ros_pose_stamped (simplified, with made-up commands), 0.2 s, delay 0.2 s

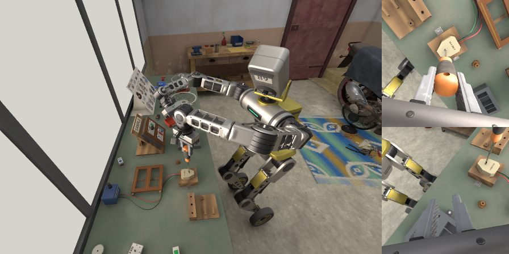R 465 -139 215, -36 61 -71, 86 50 0, 23. L 508 70 222, 0 1 -100, 49 -87 0, 30. Base. Camera 651 597 808, -23 -74 -63, -94 34 -5
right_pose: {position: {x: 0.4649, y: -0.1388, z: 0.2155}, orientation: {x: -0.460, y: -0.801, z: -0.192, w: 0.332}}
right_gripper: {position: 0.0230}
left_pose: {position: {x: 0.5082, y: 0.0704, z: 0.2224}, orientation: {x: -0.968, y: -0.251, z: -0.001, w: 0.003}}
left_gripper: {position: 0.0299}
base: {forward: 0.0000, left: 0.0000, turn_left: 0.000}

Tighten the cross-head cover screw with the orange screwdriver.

right_pose: {position: {x: 0.4650, y: -0.1389, z: 0.2152}, orientation: {x: -0.460, y: -0.801, z: -0.192, w: 0.332}}
left_pose: {position: {x: 0.5090, y: 0.0699, z: 0.2203}, orientation: {x: -0.983, y: 0.185, z: 0.001, w: 0.001}}
left_gripper: {position: 0.0014}
